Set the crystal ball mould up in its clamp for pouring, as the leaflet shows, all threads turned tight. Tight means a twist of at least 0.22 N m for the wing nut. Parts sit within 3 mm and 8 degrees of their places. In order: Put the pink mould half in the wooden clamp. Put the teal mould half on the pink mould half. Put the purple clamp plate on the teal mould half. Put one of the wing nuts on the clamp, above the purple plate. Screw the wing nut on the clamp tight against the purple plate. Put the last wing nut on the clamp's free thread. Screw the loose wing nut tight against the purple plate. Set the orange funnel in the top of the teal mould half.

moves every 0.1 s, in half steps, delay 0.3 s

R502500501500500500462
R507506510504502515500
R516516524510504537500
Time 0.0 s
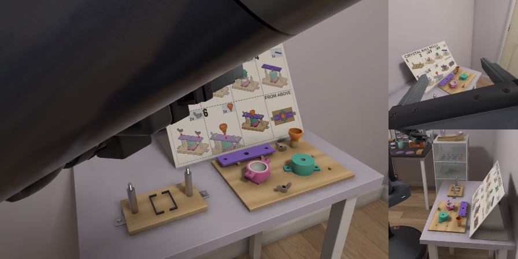C528 R496524325554510584583477450110e534469268

R525530544515510561500
R533542558521516581500
R535546564523522591500
R536548566524528596500
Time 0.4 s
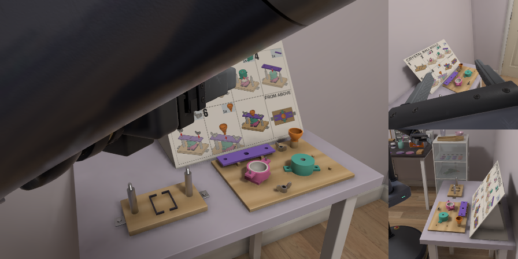C528 R499528331553519583584503446078e536469269

R536548566522534595500
R536548568522538595500
R535548565521544592500
R535548565519548591500
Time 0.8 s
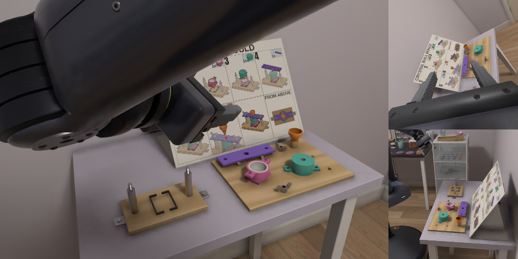C528 R506537343550537578555557438072e540468270

R535548565516554588500
R536548566515560585500
R536548566512564582500
R535546565511566579500
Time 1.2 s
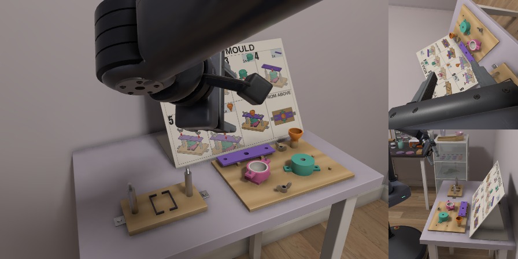C528 R513548357543558569483581443072e543468272

R535546565509572574500
R535546564506574570500
R534546563504576565500
R533542560502578560500
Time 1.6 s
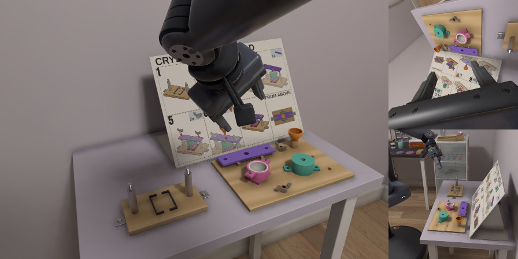C528 R521559372534576556419554477072e541469279

R526536551499566548500
R520524535499548532500
R514512519501528518500
R507504505
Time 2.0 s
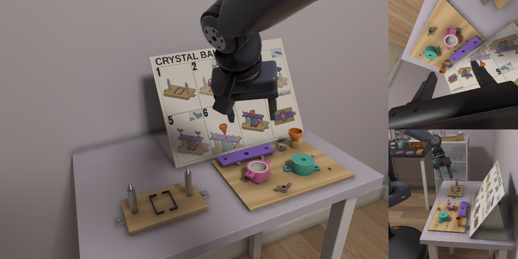C528 R528569386523589539407507537072e540473296

R503500499499500502500
hold
hold
hold
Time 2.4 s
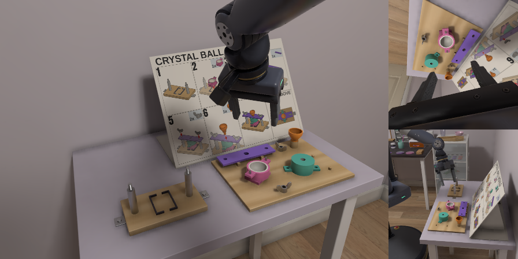C528 R529571389520591537413500548072e540474299

hold
hold
R502498496
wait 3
R501502498
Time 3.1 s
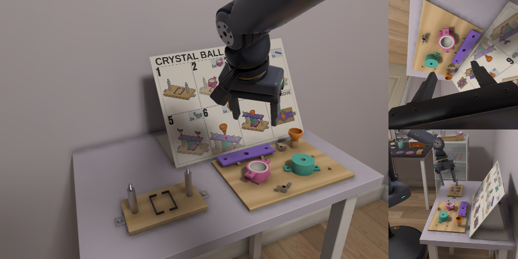C528 R529571389520591536412500548072e540474299

R501514498e500516500
R501532498e500534500
R503544499e499544502
R503550499e498544505
R503548499e498542504
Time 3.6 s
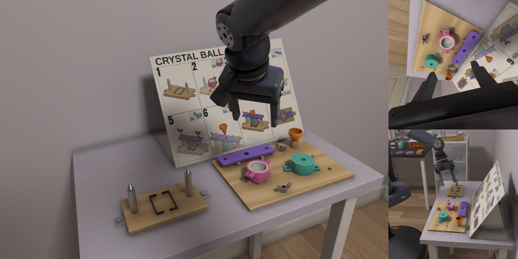C528 R529574389520591536412500548072e540478299

R501540498e500540500
R501536498e500540500
R500538500e500540500
R500538500e500540500
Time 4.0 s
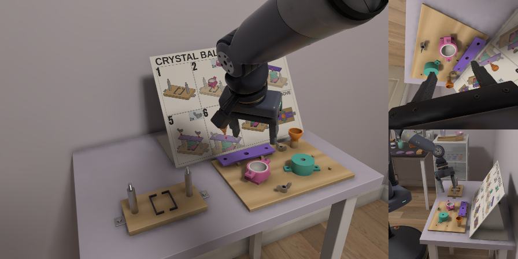C528 R529584389520591536412500548072e540487299

R503534499e501538498
R503528499e502538495
R501516498e501528494
hold
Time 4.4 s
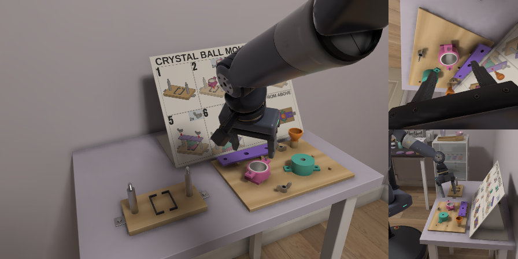C528 R529593389520591536412500548072e540496299

hold
hold
hold
R512514499500502500500
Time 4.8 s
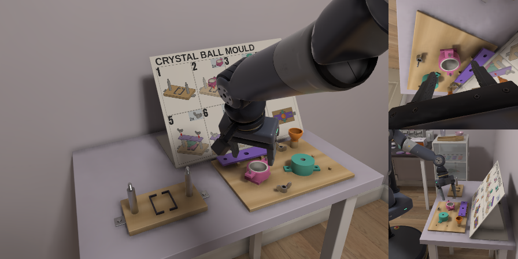C528 R529596389520591536412500548072e540499298

R522530501
R521538507
R514540513
R510540513
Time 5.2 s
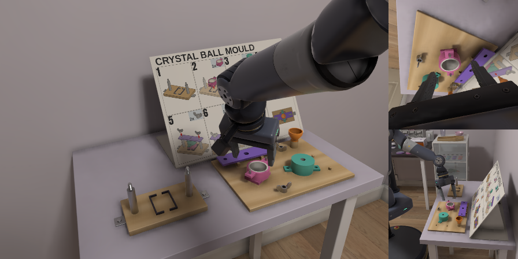C528 R530597389520591536413500548072e540499299

R509532510
R506516507
R504506502
hold
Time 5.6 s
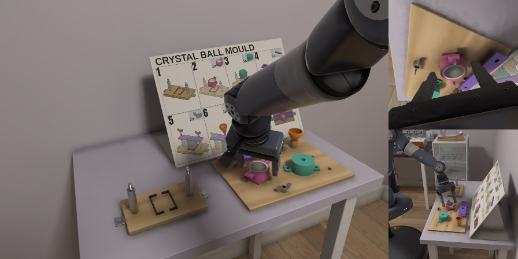C528 R533607391520591536413500549072e540502306

R501498498500500500470
hold
hold
hold
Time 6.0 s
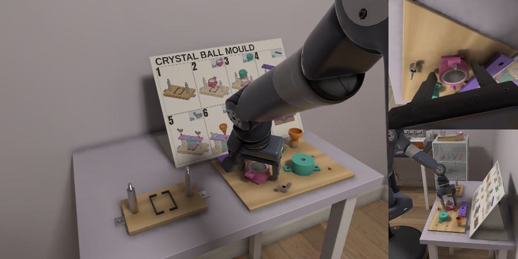C528 R534608392520591536413500549070e540503307

hold
hold
hold
hold
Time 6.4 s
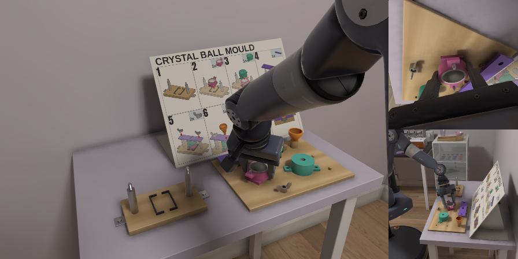C528 R534608392520591536413500549052e540503307

R491480490500494500500
R477462479497484501500
R453460458495468502500
R432466440493454501500
R419470430493446501500
R413474425495442502500
R411476424498440504500
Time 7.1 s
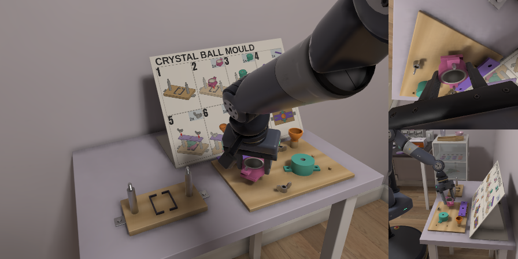C528 R528602387515592536407501537052e540500300

R413476425500440504500
R411474424503440503500
R412478433505442502500
R409498464505446502500
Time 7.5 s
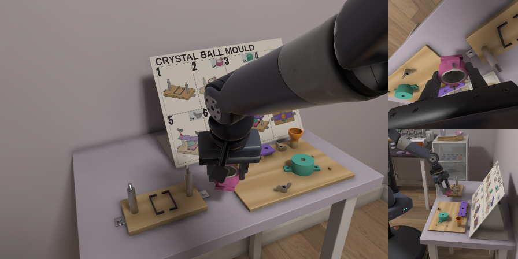C528 R510597372498593536400500495052e541495287

R408522501507454503500
R425542537505470502500
R447548556504484502500
R469540552
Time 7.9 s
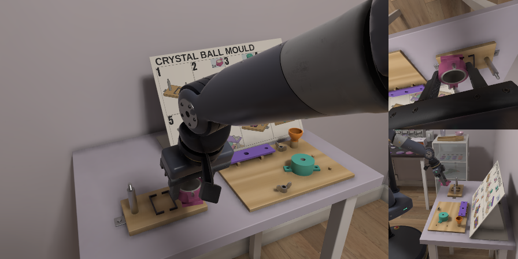C528 R490593359481592535411499453052e541494280

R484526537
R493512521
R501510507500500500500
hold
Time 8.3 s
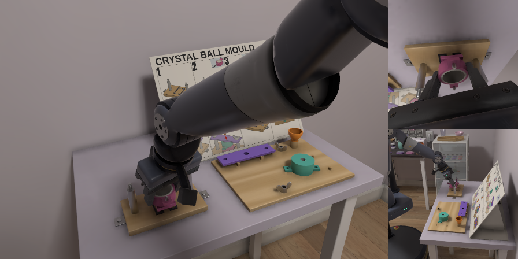C528 R477602368475591534420500441052e532499293

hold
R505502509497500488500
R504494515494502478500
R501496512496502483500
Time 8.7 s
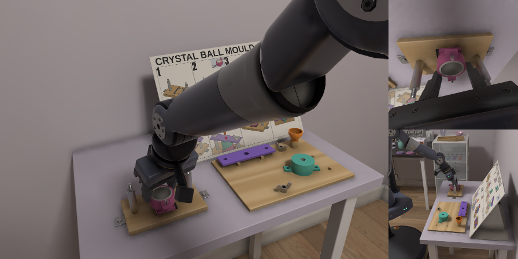C528 R476603371473590535420499440051e530500295

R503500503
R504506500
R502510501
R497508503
